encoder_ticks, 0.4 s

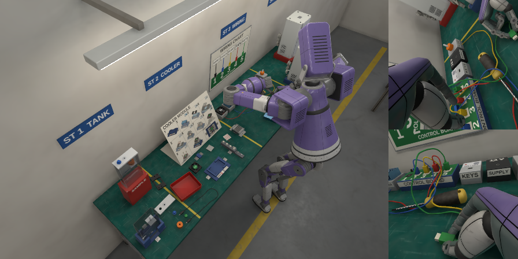R joints 91 64 -128 89 35 27 86, 404 -219 13, -17 71 -68, 97 23 0, 3, tips 16 34 124, 16 59 125, 7 44 64, -10 43 56. L joints 100 29 -99 123 28 -70 37, 452 -19 166, 41 24 -88, -50 87 0, 9, tips 16 -29 125, 15 -64 126, 7 -44 74, -10 -41 66. Torso joints 465. Base. Camera -485 1110 1454, 53 -34 -78, -55 -83 -1
3085,2771,592,3061,2442,2355,3029,3,16,34,124,16,59,125,7,44,64,-10,43,56,3185,2377,918,3447,2369,1256,2473,9,16,-29,125,15,-64,126,7,-44,74,-10,-41,66,465,0,0,2048

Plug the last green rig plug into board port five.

3156,2840,599,3153,2305,2300,3160,0,16,51,119,19,43,119,7,45,63,-10,43,56,3186,2377,918,3446,2370,1256,2473,9,15,-29,124,15,-64,126,7,-44,74,-11,-40,67,464,0,0,2048
